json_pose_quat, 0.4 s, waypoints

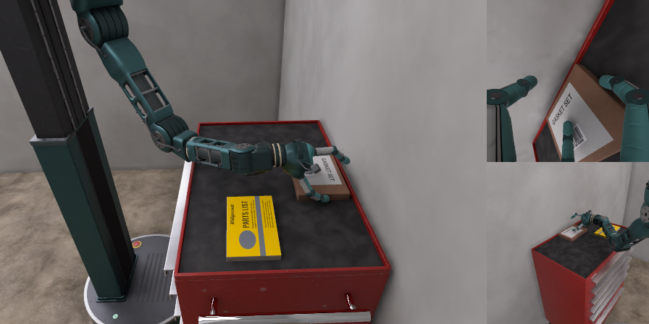R 680 -266 54, 80 14 -58, -60 8 -80, 109, tips 0 -63 153, 56 32 152, -52 30 153. Camera 429 -972 592, 3 82 -57, 100 -4 0
{"arm": {"position": [0.680, -0.266, 0.054], "rotation": [0.375, -0.626, 0.632, -0.261], "gripper": 0.109, "thumb": [0.000, -0.063, 0.153], "index": [0.056, 0.032, 0.152], "middle": [-0.052, 0.030, 0.153]}}

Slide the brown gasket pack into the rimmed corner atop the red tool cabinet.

{"arm": {"position": [0.684, -0.185, 0.051], "rotation": [0.354, -0.637, 0.641, -0.240], "gripper": 0.112, "thumb": [0.000, -0.063, 0.152], "index": [0.054, 0.032, 0.153], "middle": [-0.058, 0.033, 0.152]}}
